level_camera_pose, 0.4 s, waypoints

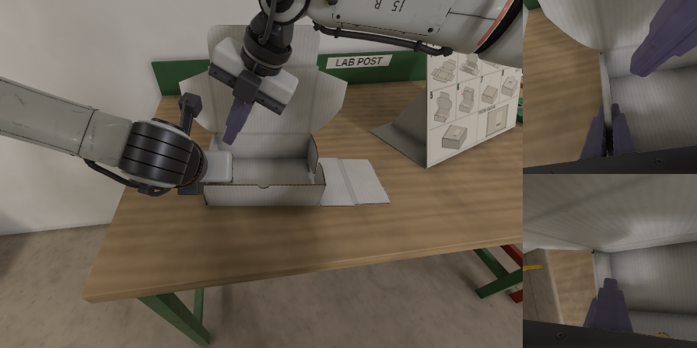R -64 264 373, -38 91 16, 88 41 -25, 0. L -113 349 348, -1 76 65, 100 1 0, 9. Base. Head 0 45. Camera 382, 0 71 71, 100 0 0
R484566343462591516588541475000 L472587337499576565600501500009 B500500500 E500500

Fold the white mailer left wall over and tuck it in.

R474571344453588512588547505000 L471588337498577564600502500000 E499500
